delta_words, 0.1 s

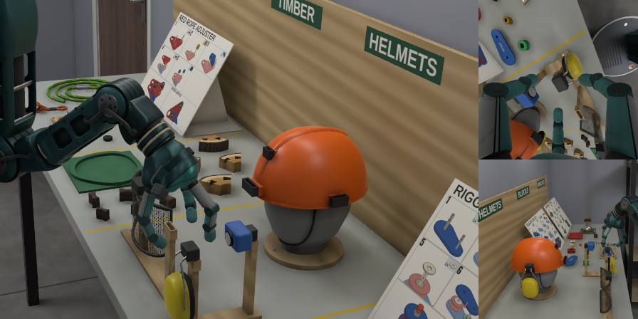R -59 613 1129, 25 97 2, -79 19 58, 77, tips 0 -47 152, 41 23 152, -41 23 152. Base. Camera 806, 2 39 92, 100 -5 0

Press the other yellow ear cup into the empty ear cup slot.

R left 1 down 2 tipaway 0 close 1t500500500i500500500m500500500 B500500500
